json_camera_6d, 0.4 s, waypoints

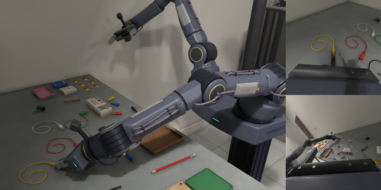R -109 -281 1287, -19 48 -86, -90 27 35, 110. L -249 209 803, -79 41 46, 30 -39 87, 12. Camera 553, 2 -91 -42
{"right": {"position": [-0.109, -0.281, 1.287], "rotation": [-0.401, -0.835, -0.377, -0.897, 0.274, 0.346], "gripper": 0.110}, "left": {"position": [-0.249, 0.209, 0.803], "rotation": [-0.533, -0.825, -0.188, 0.304, -0.395, 0.867], "gripper": 0.012}}

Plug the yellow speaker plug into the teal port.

{"right": {"position": [-0.110, -0.280, 1.286], "rotation": [-0.400, -0.835, -0.377, -0.897, 0.274, 0.346], "gripper": 0.104}, "left": {"position": [-0.249, 0.205, 0.802], "rotation": [-0.531, -0.826, -0.191, 0.301, -0.394, 0.868], "gripper": 0.000}}
